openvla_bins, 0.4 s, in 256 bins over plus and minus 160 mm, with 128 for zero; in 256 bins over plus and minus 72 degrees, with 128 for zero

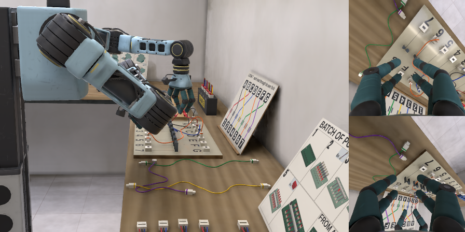R -90 29 1409, 29 76 58, -72 -23 66, 40, tips 19 -28 131, 19 28 131, -19 27 131, -19 -28 131. L 20 -28 1526, -3 97 24, -71 -19 68, 23, tips 19 20 131, 19 -20 131, -19 -19 131, -19 20 131. Base. Camera 509, 3 -97 -24

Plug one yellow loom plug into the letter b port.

128 128 128 128 128 128 91 128 128 128 128 128 128 128 128 128 128 128 128 128 128 128 128 128 128 52 128 128 128 128 128 128 128 128 128 128 128 128 153 69 135
